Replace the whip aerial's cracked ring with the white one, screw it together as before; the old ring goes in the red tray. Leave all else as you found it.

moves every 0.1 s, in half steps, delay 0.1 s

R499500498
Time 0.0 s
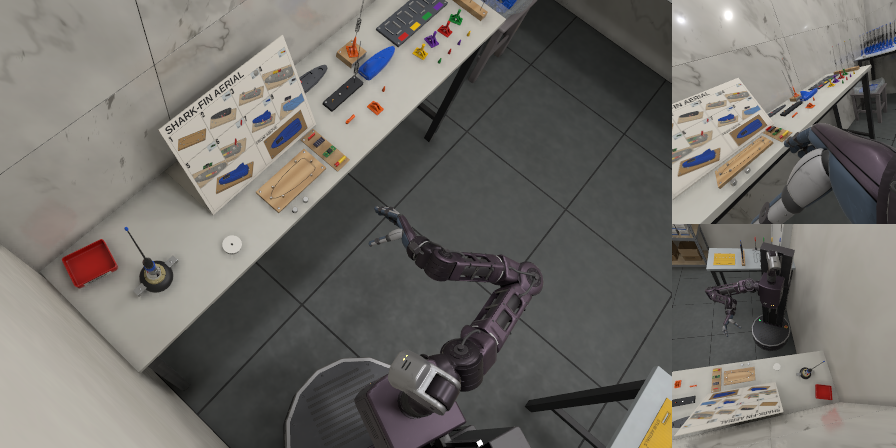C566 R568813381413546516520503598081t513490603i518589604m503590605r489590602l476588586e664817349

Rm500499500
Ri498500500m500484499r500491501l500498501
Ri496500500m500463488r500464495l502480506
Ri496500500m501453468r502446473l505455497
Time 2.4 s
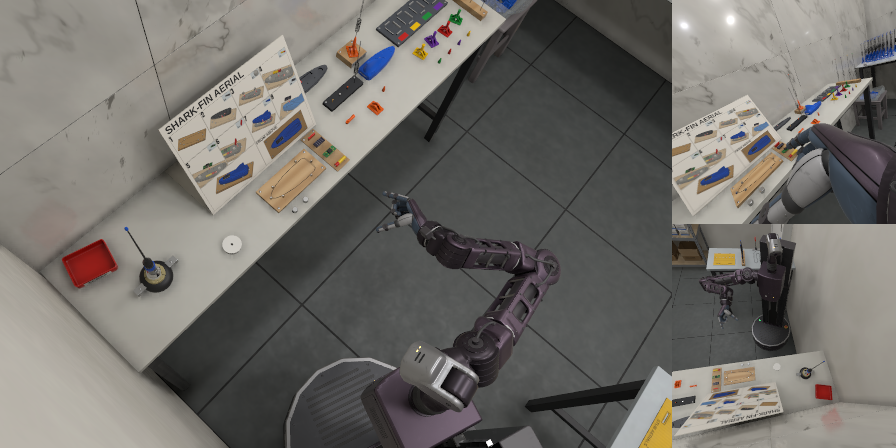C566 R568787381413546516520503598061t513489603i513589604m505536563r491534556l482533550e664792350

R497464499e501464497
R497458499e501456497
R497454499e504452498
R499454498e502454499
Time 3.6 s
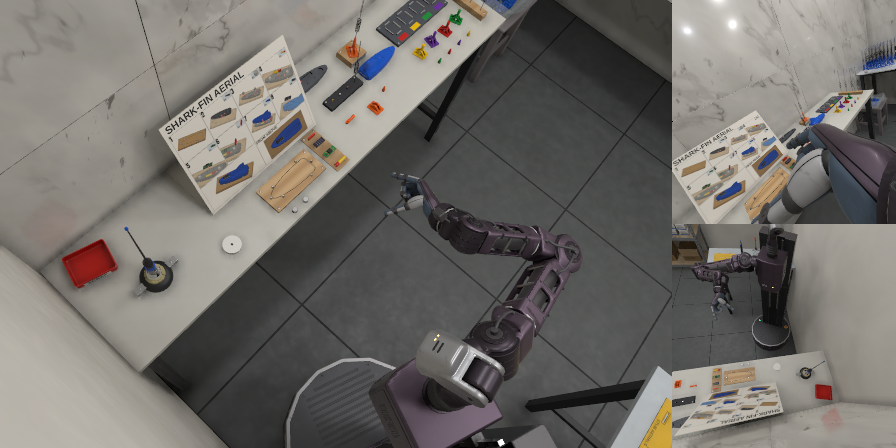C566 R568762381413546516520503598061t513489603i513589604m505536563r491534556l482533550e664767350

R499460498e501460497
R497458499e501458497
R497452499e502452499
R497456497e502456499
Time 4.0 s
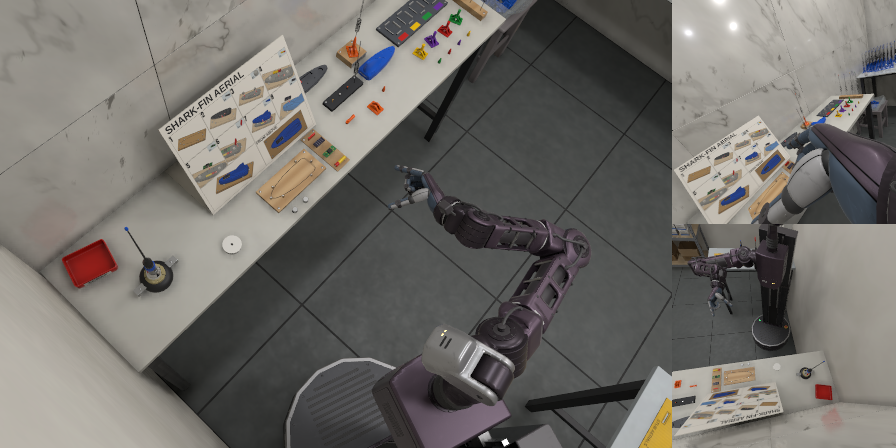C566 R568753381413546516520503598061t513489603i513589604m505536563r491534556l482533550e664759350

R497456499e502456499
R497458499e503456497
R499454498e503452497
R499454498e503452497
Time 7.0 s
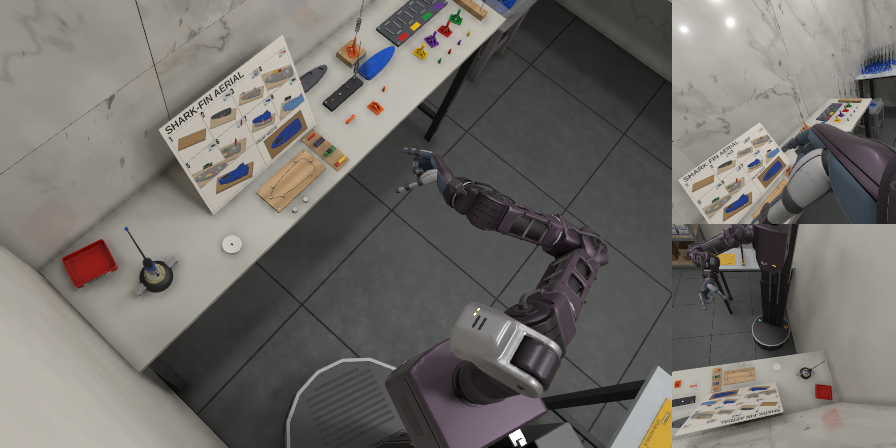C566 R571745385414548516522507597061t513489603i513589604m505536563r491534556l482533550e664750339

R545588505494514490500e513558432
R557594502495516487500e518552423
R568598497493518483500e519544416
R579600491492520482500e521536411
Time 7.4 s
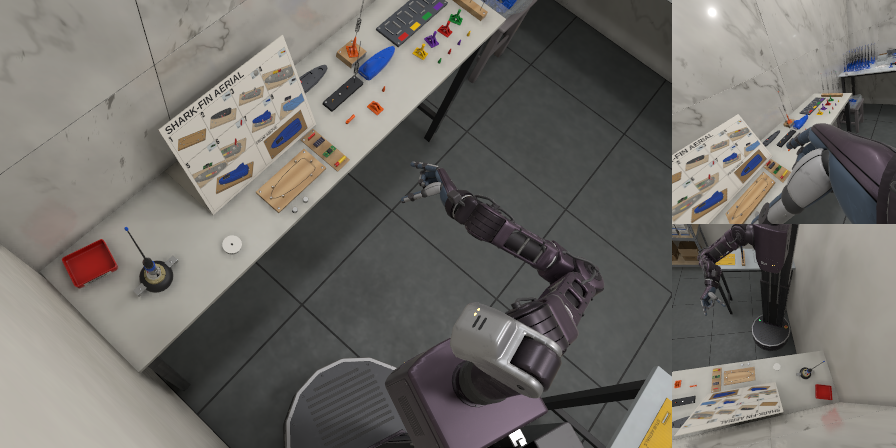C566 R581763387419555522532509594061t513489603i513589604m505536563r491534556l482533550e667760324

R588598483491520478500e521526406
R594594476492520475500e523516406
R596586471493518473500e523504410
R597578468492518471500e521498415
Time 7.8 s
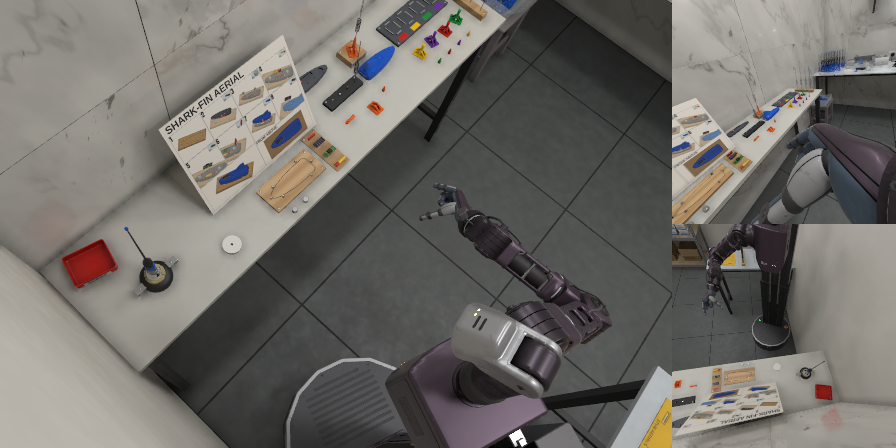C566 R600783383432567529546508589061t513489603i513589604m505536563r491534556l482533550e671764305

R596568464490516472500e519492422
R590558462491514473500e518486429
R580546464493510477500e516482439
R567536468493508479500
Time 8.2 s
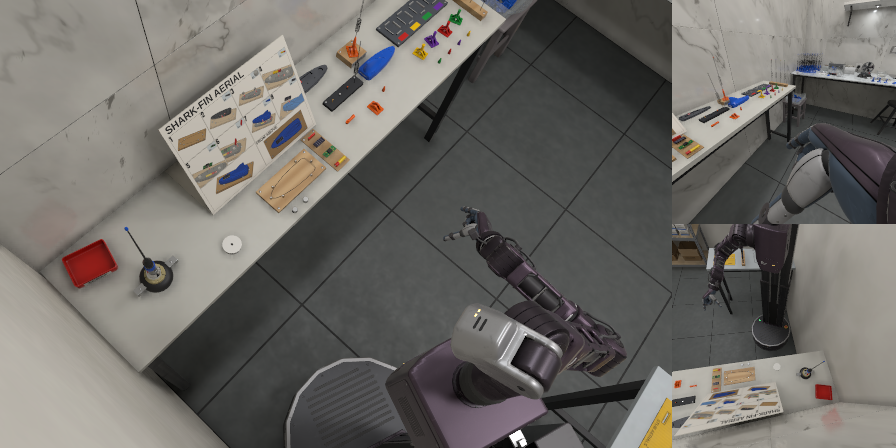C566 R620797376449580530555504583061t513489603i513589604m505536563r491534556l482533550e675761291

R552526474495506483500
R535518481496506486500
R520510490
hold
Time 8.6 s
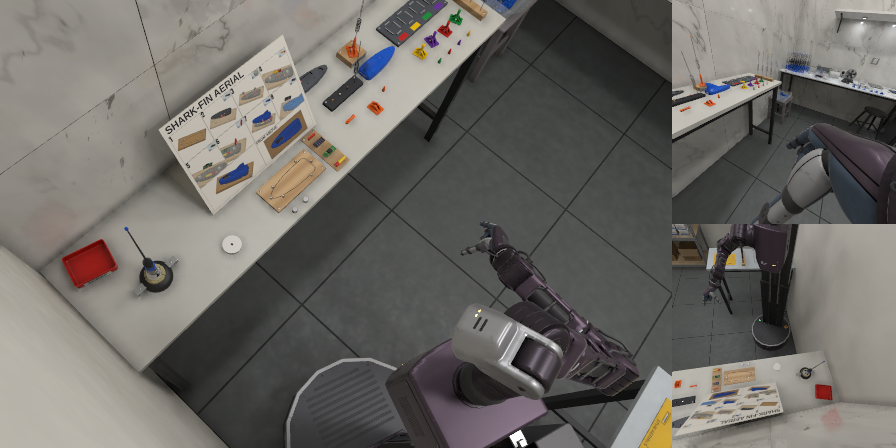C566 R630802371459586530559500581061t513489603i513589604m505536563r491534556l482533550e676759285

R500500500
hold
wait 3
R496500500
R494500500
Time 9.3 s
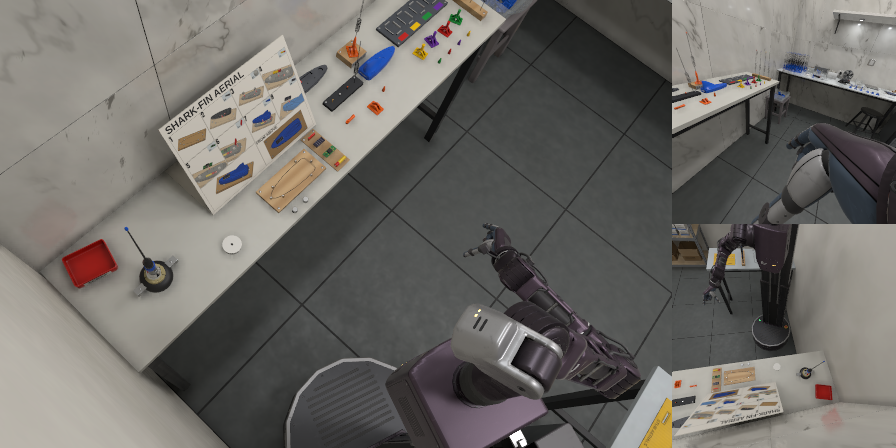C566 R631802370459586530559500581061t513489603i513589604m505536563r491534556l482533550e676759285

hold
hold
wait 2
B501499504
B504499511
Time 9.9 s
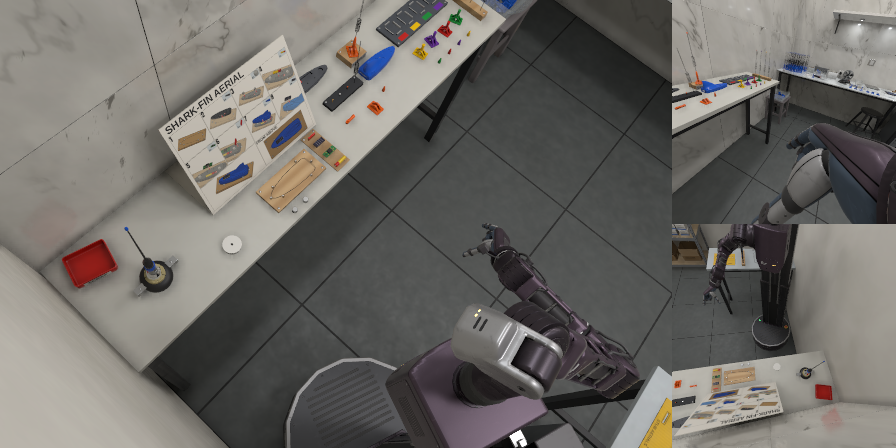C566 R630802371459586530559500581061t513489603i513589604m505536563r491534556l482533550e676759285

B507498520
B509497528
B511496536
B513495542
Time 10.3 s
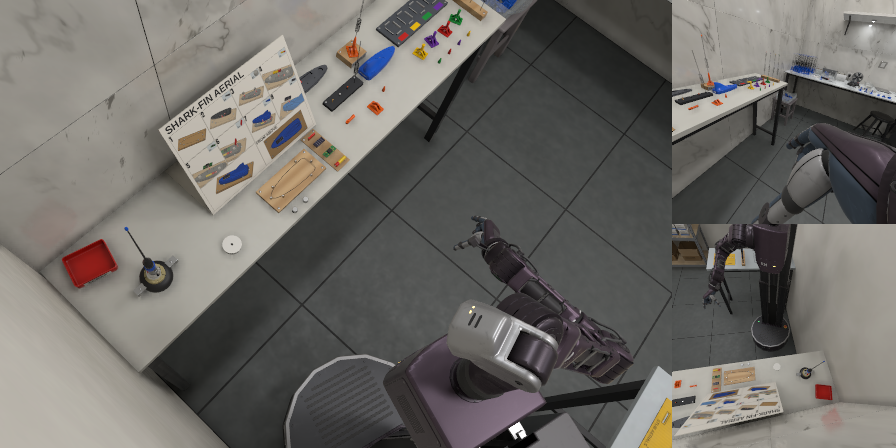C566 R621802378457586526553500585061t513489603i513589604m505536563r491534556l482533550e673759296

B516494549
B518494555
B520494562
B522493568
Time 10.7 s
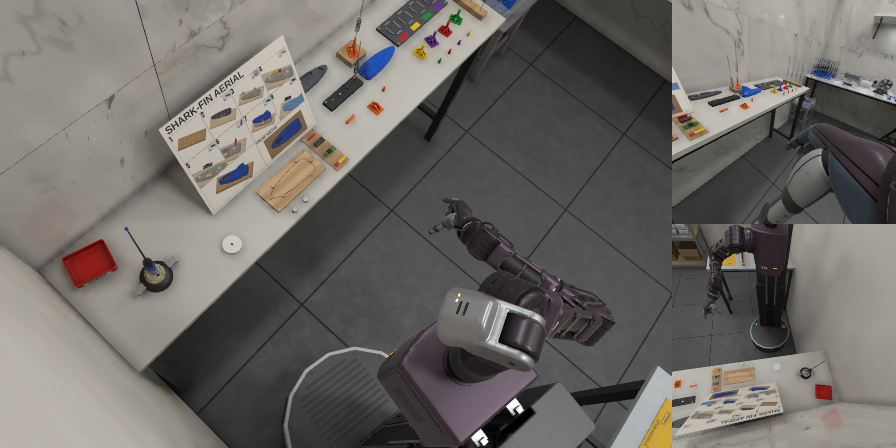C566 R601802389453586519539500592061t513489603i513589604m505536563r491534556l482533550e665759317

B523492572
B525492577
B526492580
B527492583
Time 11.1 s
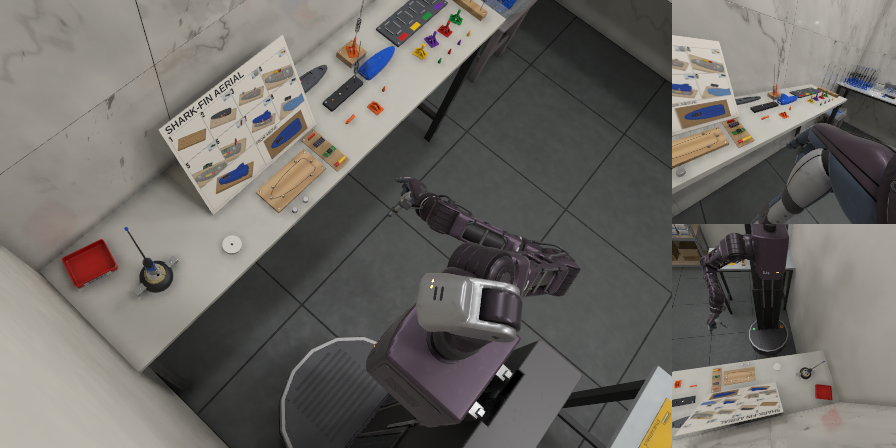C566 R571802400450586509518500598061t513489603i513589604m505536563r491534556l482533550e649759344

B528492585
B529492587
B528491587
B528491587
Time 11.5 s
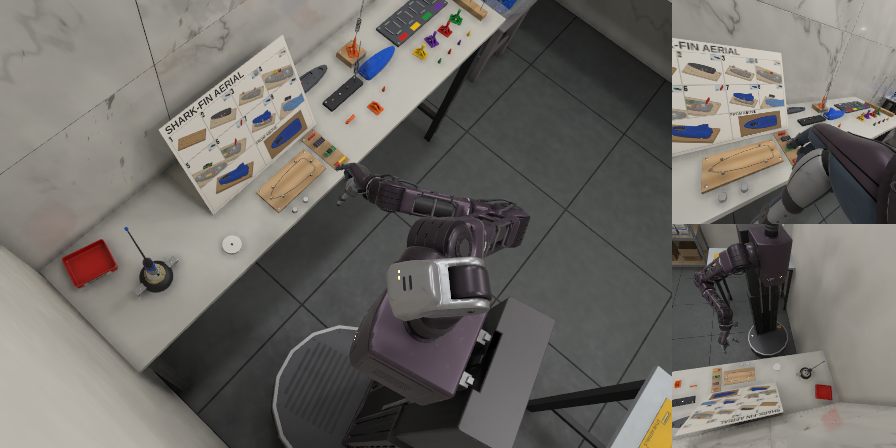C566 R533802404450586496493500600061t513489603i513589604m505536563r491534556l482533550e623759369

B528491586
B528492585
B527492582
B525492579
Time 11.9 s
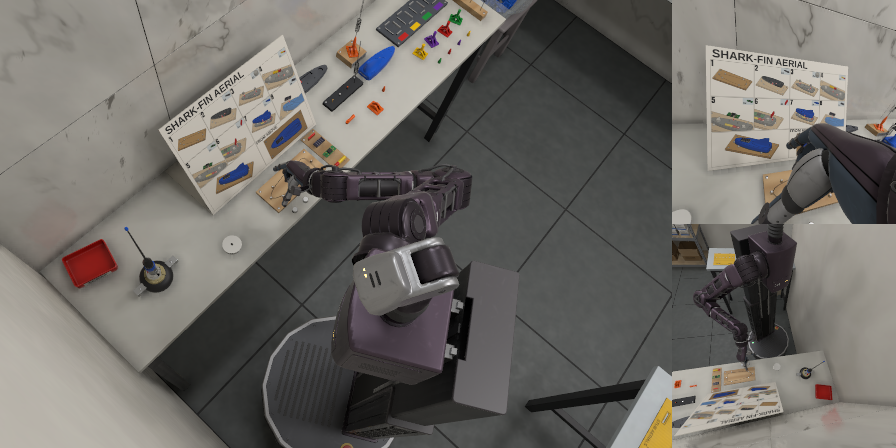C566 R497802399452586484469500595061t513489603i513589604m505536563r491534556l482533550e593759387

B524492576
B523493572
B522493566
B520494561
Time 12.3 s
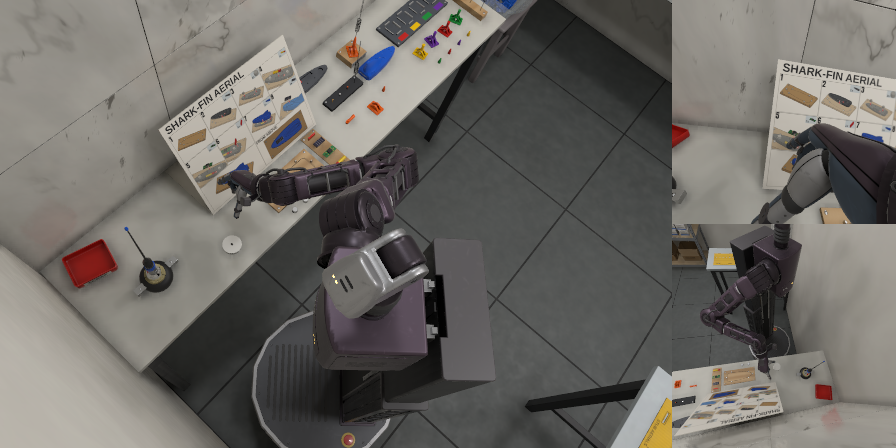C566 R468802388457586474449500586061t513489603i513589604m505536563r491534556l482533550e565759396

B518494556
B515495548
B513495542
B511496534
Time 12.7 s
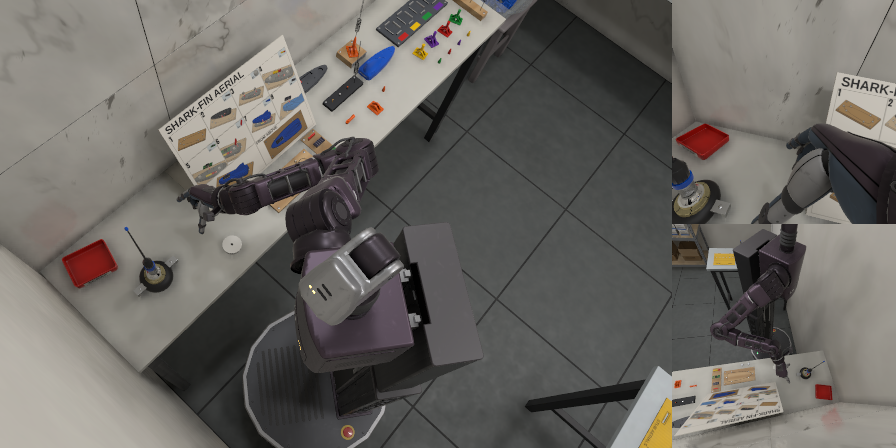C566 R449802376461586468437500578061t513489603i513589604m505536563r491534556l482533550e544759399

B509497527
B506498519
R501498497 B503499511
hold
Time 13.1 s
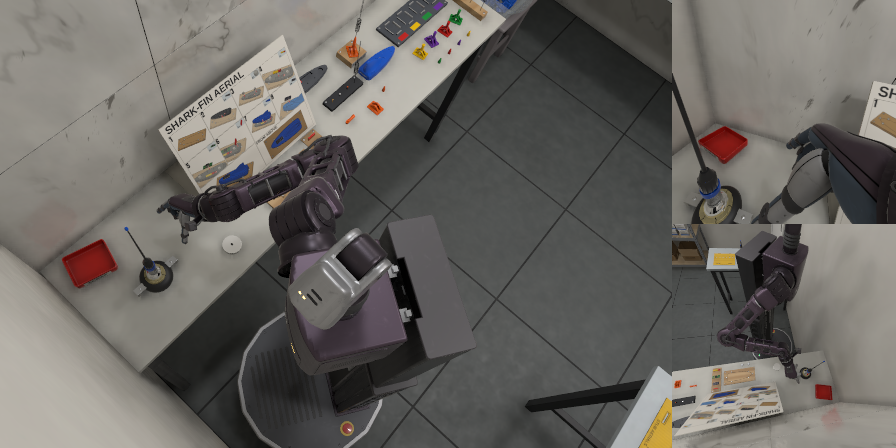C566 R442802371463586466433500574061t513489603i513589604m505536563r491534556l482533550e535759399

hold
hold
hold
hold
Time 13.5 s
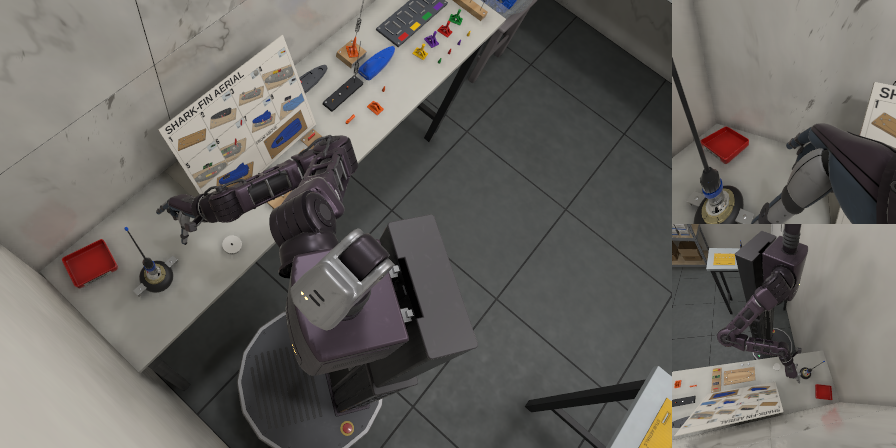C566 R442802371463586466433500574061t513489603i513589604m505536563r491534556l482533550e535759399

R498504490500504500500t500509501i500492501
R497508482500510500500t500512501i500489501
R493516468500518500500t500514501i500485501
R491522458502524499500t500512500i500487500
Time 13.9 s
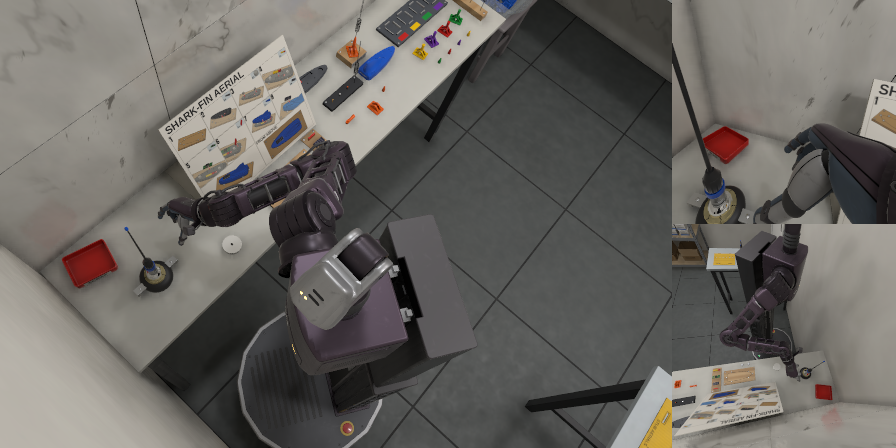C566 R442803368461586468438500578043t513501605i513577605m505536563r491534556l482533550e534765394

R489526448502530499500t500512500i500487500
R485528443500534500500t500502500i500499500e478584401
R476530443500532500500t501513499i501488499m500500499r500500499l500500499e477582377
R467530447502526499500t500503500i500496500m500500499r501500500l500500499e476572369
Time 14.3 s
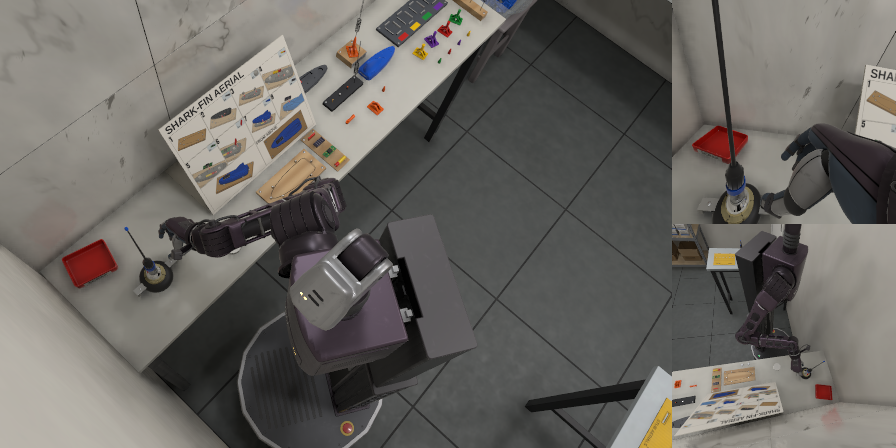C566 R438809358455586478456500590028t513511605i513567605m505536562r491534555l482533550e530781375

R463524457t500503500m500501500r501500500l501500500e472548392
R462518471500506500500t500505499i500494499m500501500r500499500l501500500e474530427
R468510485t501521495i502479494m500500498r499500498l500500499e477514460
R476506490t500504500i500496500m500499500r499500500l499500500
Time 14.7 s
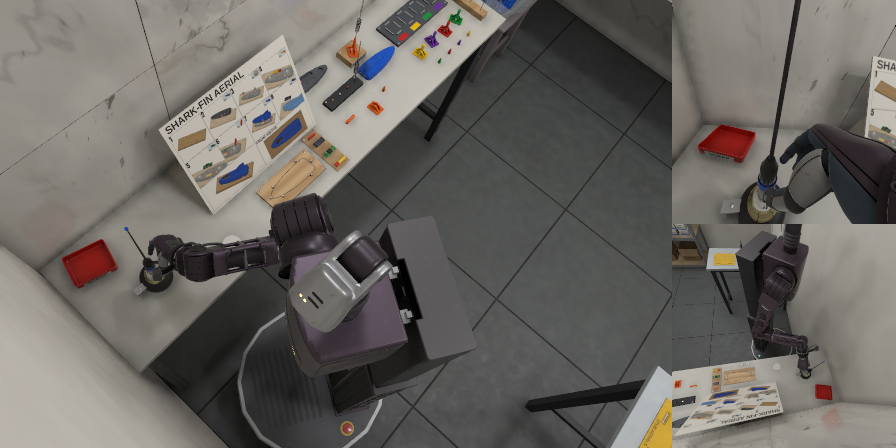C566 R431813352454587481462500593012t513521603i514554604m505537562r492533555l483533549e524789358

R487502495t499501501i499503502l500500501
Rt502508499i501493499l501500500
Rt503528489i504473488m500500498r500500498l501501498
Rt506540477i508462475m500500497l501500498
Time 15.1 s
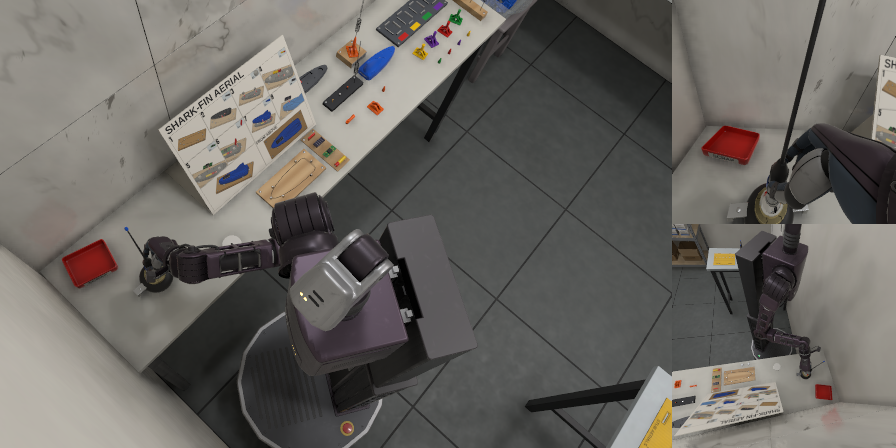C566 R429813351454587481462500593008t513524604i514553604m505536561r491534555l482533549e523789357

Rt504533483i505469482l500500498
Rt503525490i503476489m500500497r500500498l500500498
R500500500500498500500t504521492i503480491r500500498
R500500500500494500500t503517494i502484494m500500497r500500498l500500498
R500500500500488500500r500500498
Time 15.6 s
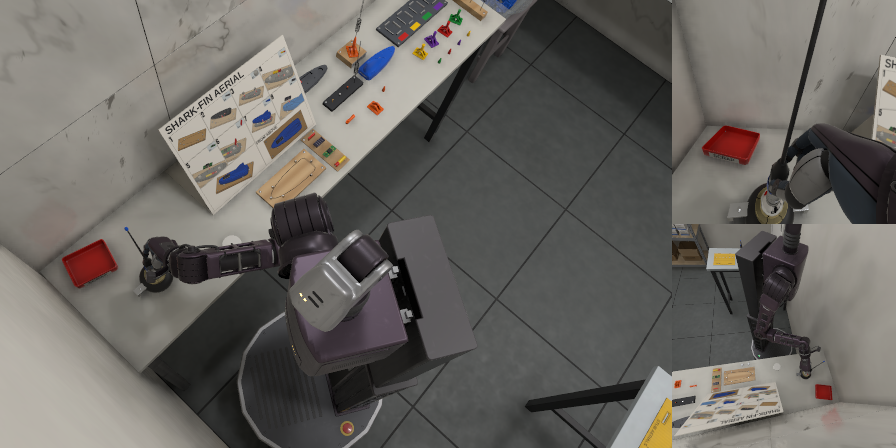C566 R429813351454587481461500592007t512525604i514553604m505536557r492533552l482533546e523789358

R498500501500476500500m500500497r500500498l500501498
R498500501500466500500t502520493i502481493r500501498
R498500501500460500500t503524490i503477490r500501498l500501498
R498500501500458500500t503528487i504474487m500501499
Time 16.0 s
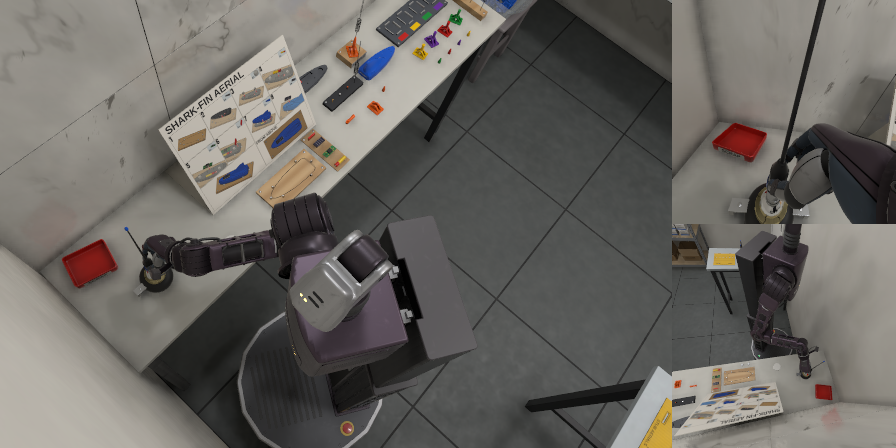C566 R429814352458587473446500584007t514524604i514553604m505536554r492534549l482534544e524786368

R498500501500458500500t503532484i505471484m500501499r500501499l500501499
R498500501500458500500t504536481i507468481r500501499e490458580
R496500502500458500500t504539477i508465477m500501499
R496500502500456500500r500501499
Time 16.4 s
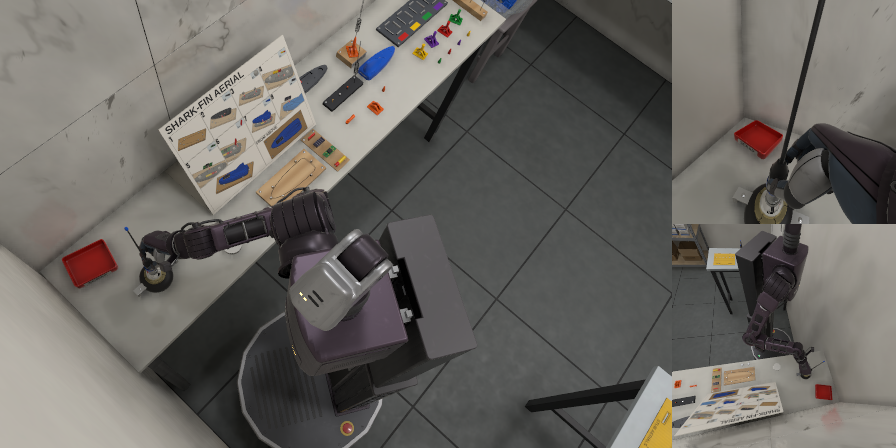C566 R429814352467587462424500565007t514525604i513552604m505537553r492535548l481535543e523778383

R496498500500458500500
R496498500500458500500
R496500500499458498500
R496500500499458498500
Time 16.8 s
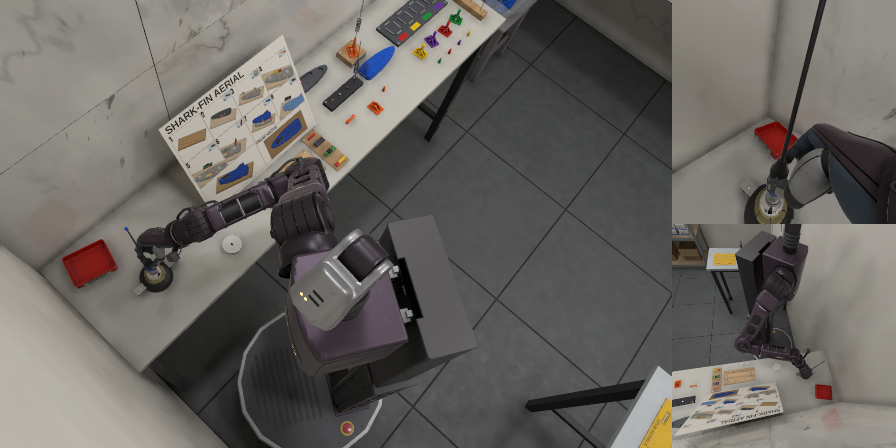C566 R429814352480587454408500540007t514525604i513552604m505538552r492536547l481535543e518767396

R496500500500458500500
R495500498500460500500t502531485i506472485
R496498500500468500500t500511497i502490497
R496498500500480500500t500499500i500501500
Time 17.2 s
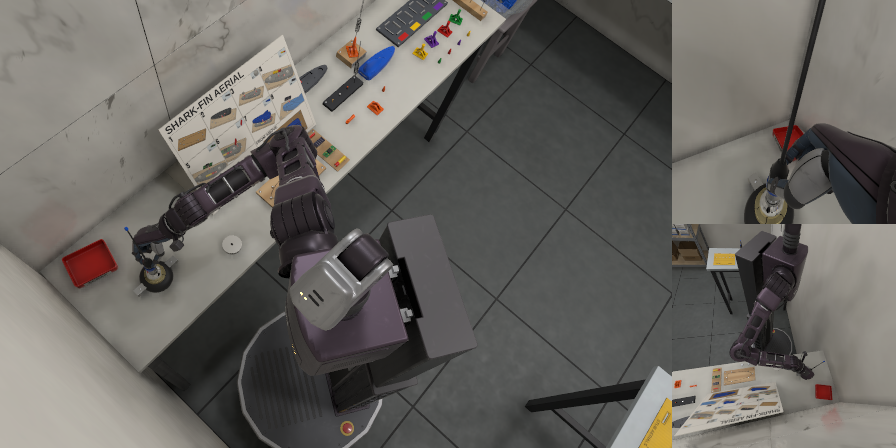C566 R429814352493587450401500513008t514525604i513552604m505538552r492536547l481535543e508754405

R497500499500490500500t500497500i500503500
Rt500497499i500505500
hold
Ri500501500
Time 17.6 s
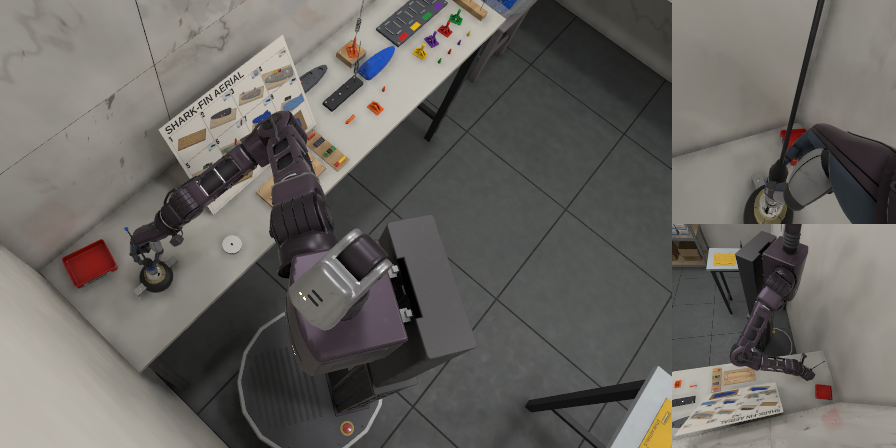C566 R428813352497587450400500506014t514520604i513556604m505538552r492536547l481535543e505751406

Rt500498500
Rt499498501i500501501m500499504r500498502l500500502
Rt499499501i500502501m500500505r500498505l501498504
R502500499t499500501i500502501m500500505l501497504
Rt499501500i500502500m500500505l500499504
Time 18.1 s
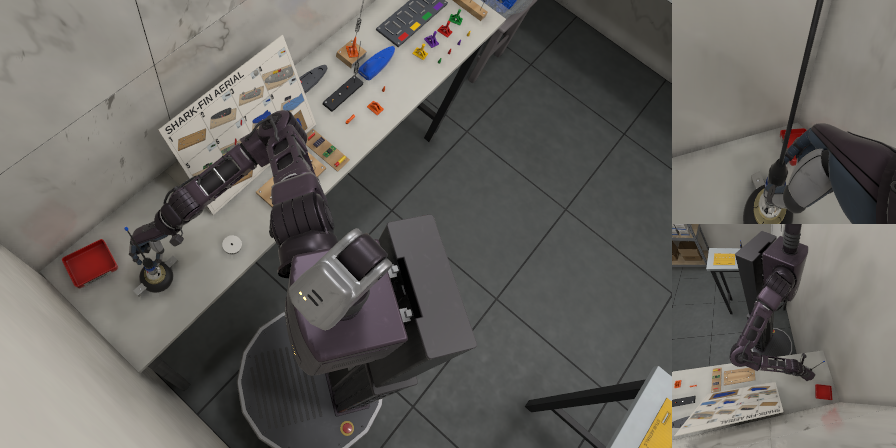C566 R428814352497587450400500506017t514518604i513558605m505537556r492534550l482534546e505751406

Rm500500502r500500502l500500503
Rm500500502
Rm500500502r500500502
Rr500500502
R503498507
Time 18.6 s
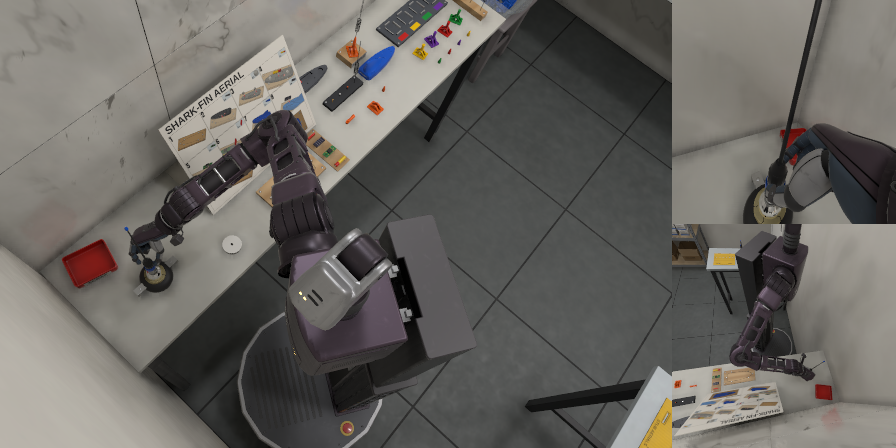C566 R428814352497587450400500506017t513519604i513560605m505537561r492534554l482533549e506751407

R505496526500502500500m500500501l500500501
R508494529502504499500r500500501
R514496518502504499500
R521498498500504500500
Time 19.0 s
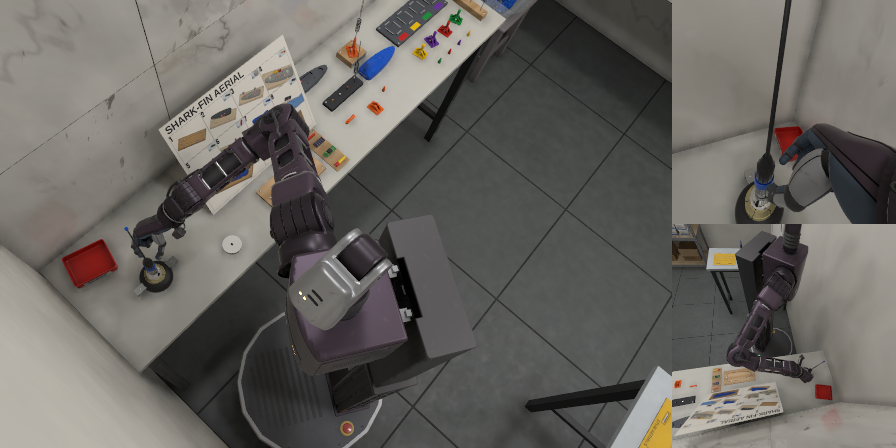C566 R430813357496587451400500508017t513519604i513560605m505537562r492534555l482533550e507747409

R521500483500504500500
R513500475500504500500
R497500471
R493500468500504500500i500499500
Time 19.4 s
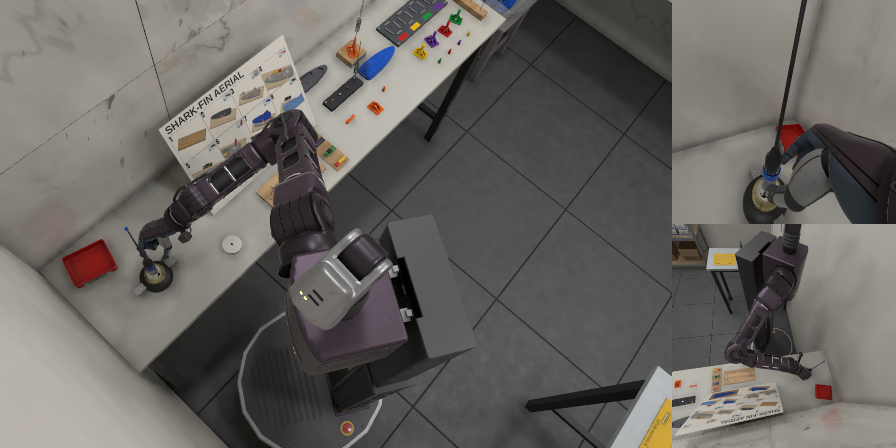C566 R432813354494587451401500511018t513519604i512562605m505537562r492534556l482533550e511752407

R500500463
R504500464500502500500i501495500
R496500469500502500500i501493500
R481500480500504500500i501492500
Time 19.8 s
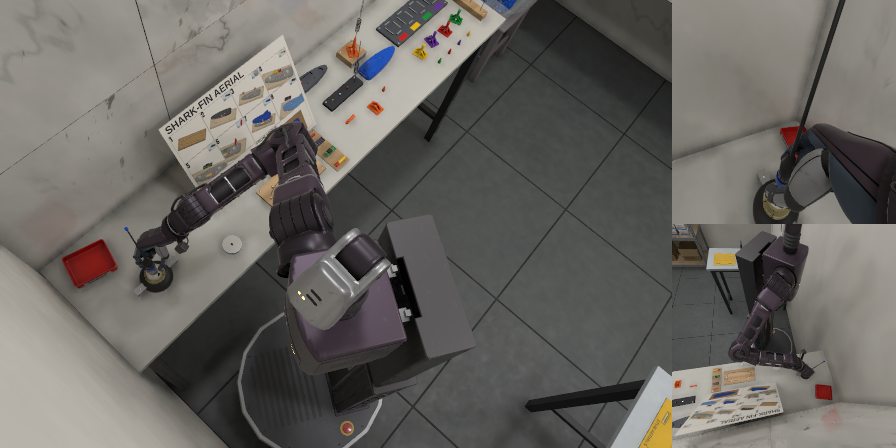C566 R431813349493587451401500514018t513519604i512563606m506537561r492534556l482533550e512758403

R467500483i501493499
R461500490500502500500i500499500m499500503
R466500501500502500500i500502500m499500503
R481502512m500501505
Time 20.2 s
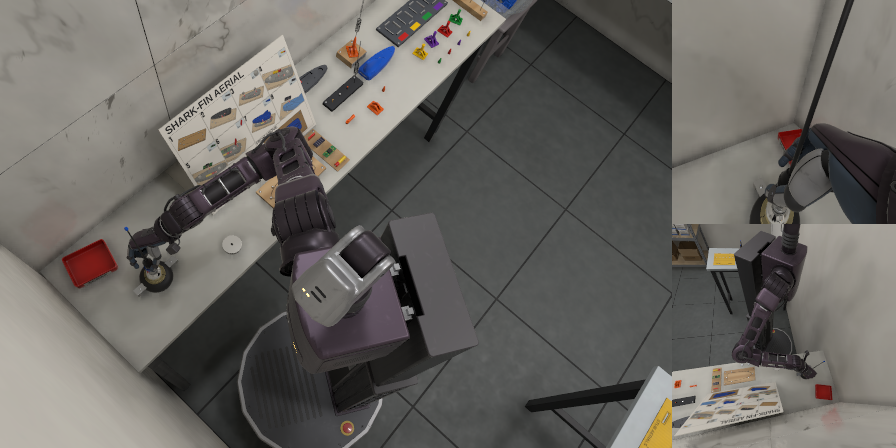C566 R426813348492587451401500516015t513519604i513558605m505536561r492534556l482533550e508760401

R503500523500504500500
R511500530t499502500m500500501
R503500533502504499500t496503500e501474517
R498500531502504499500
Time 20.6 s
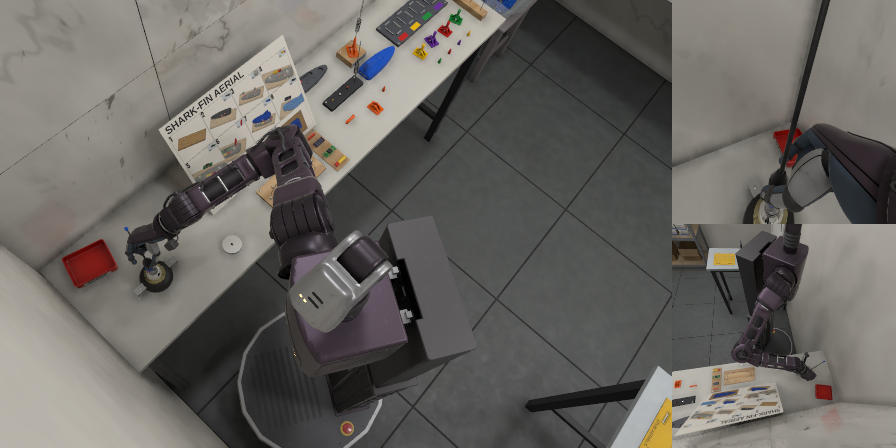C566 R426813353491587451402500518022t516513605i513559605m505536563r492534556l482533550e509757403

R506500526t494508499
R521500515500504500500t496509499
R535498501500504500500t499504500
R536498487500504500500t501500500
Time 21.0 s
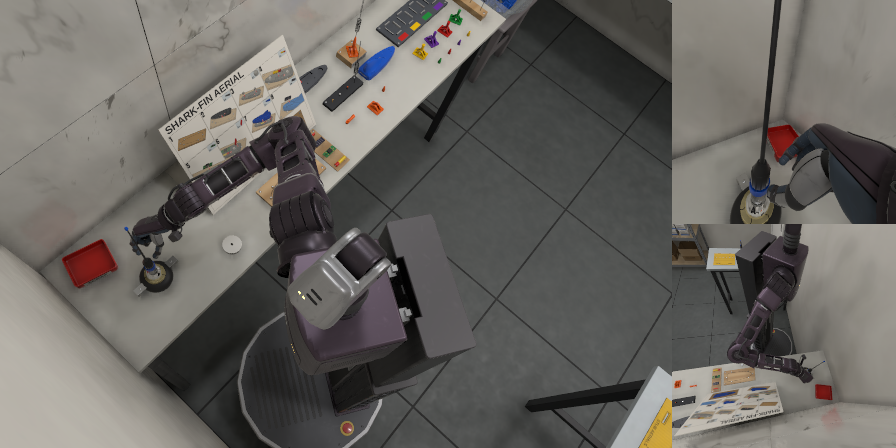C566 R430813357490587451402500521014t510521604i513559605m505536563r492534556l482533550e513755405

R527498478500504500500t502498500
R511500474
R493502473500504500500
R489500470i500499500
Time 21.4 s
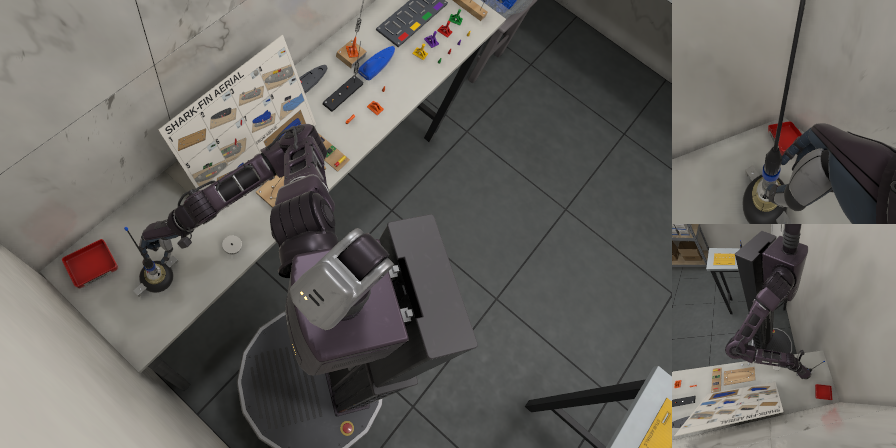C566 R432813353488587452403500524017t512519604i512561605m505536563r492534556l482533550e517759402

R497500462500502500500
R500500463500502500500
R491502469500504500500i501493499
R478500483i501492499
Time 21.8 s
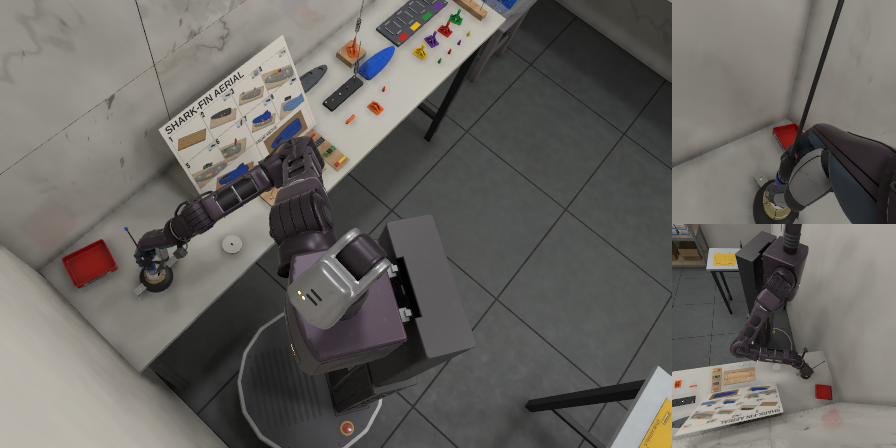C566 R431813349487587452404500527017t512519604i513561606m505536561r492534556l482533550e517764398

R464500487500502500500i500496499
R459500495m500501502
R466502506500502500500i500501500m500501503
R485504515502504499500i500502501
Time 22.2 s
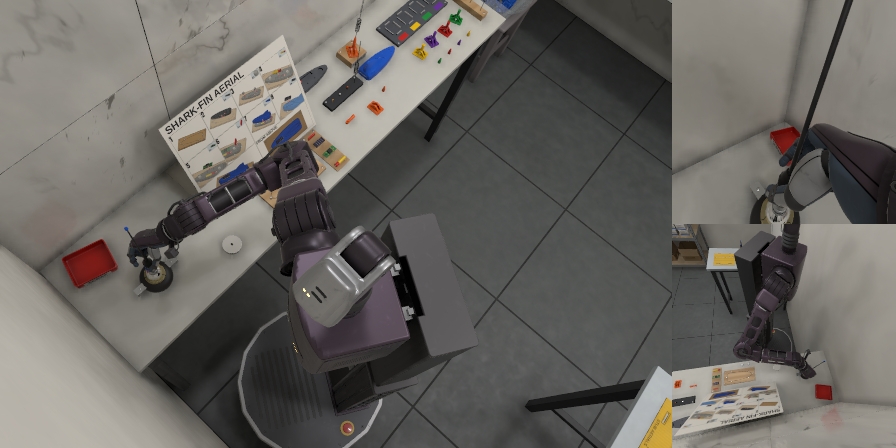C566 R425813349486586452404500528015t512519604i513558605m505536561r492534556l482533550e512766397

R506500524502504499500m500501502
R514500529500504500500
R507498532
R504500531500504500500t496505500
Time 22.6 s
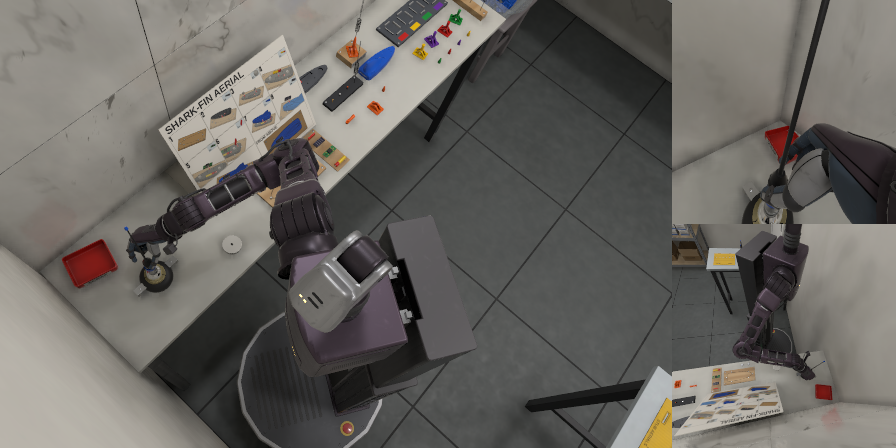C566 R427813353484586452405500531023t516513605i513560606m505537563r492534556l482533550e514763399

R510500524t495508499
R522500510502504499500t497509499
R533498495t500503499
R534498483500504500500t501499500
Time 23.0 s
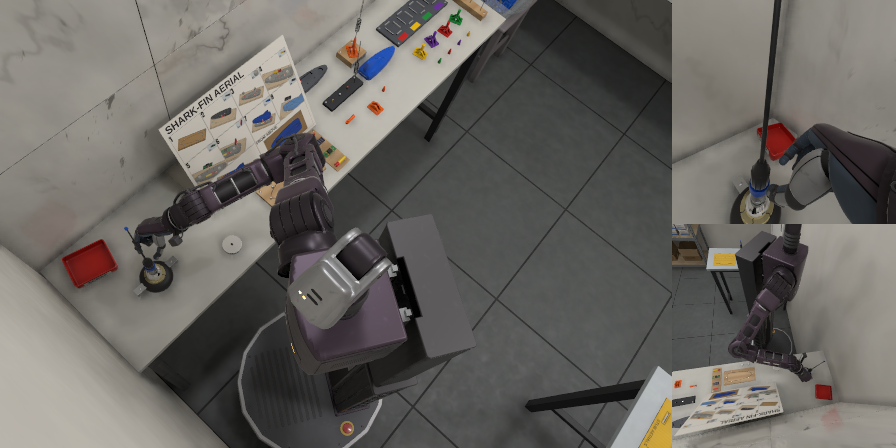C566 R430813357484587453406500533014t511521604i513560606m505537563r492534556l482533550e519762400

R526500474500504500500
R507500471500504500500
R489500474500504500500
R484500472
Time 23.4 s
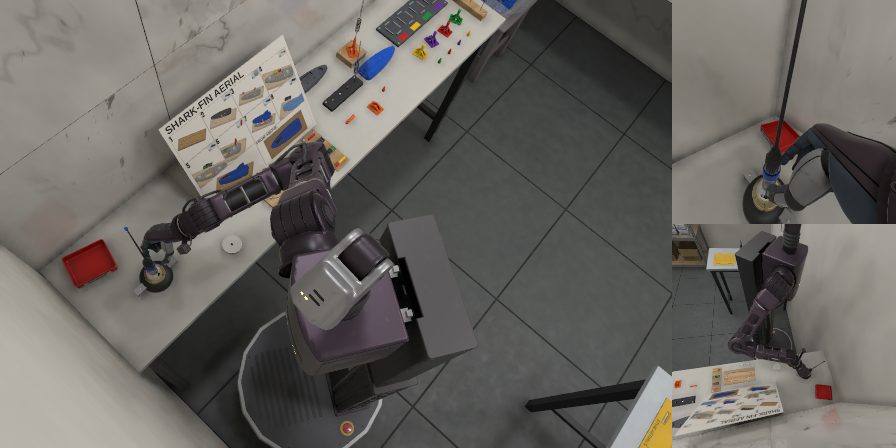C566 R433812353482587454407500536017t512520604i512562606m505537563r492534556l482533550e522766396

R492500464500502500500
R495500463500502500500i501496499
R488500470500504500500i501493499e483516485
R477500486i501492499e473508492
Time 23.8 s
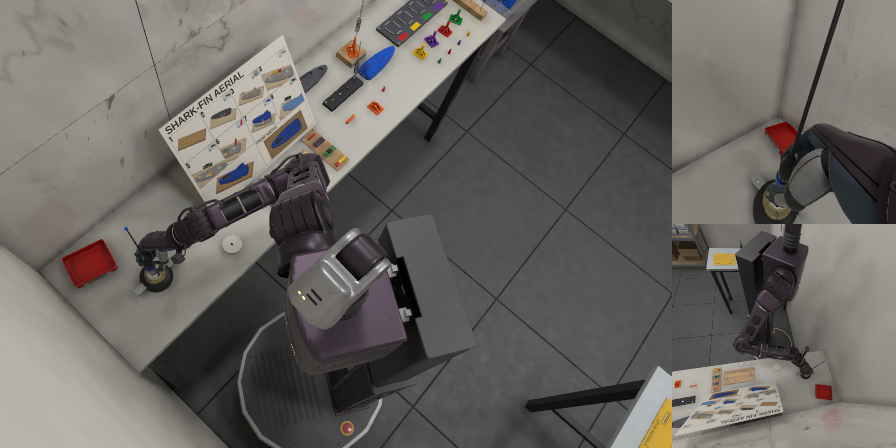C566 R431813348480587454408500539018t512519604i512563606m505537562r492534556l482533550e520770392

R464500491500502500500i501493499m500500501
R461500501
R467502509500502500500i500501500m500500503
R485504517499502498500i499503500
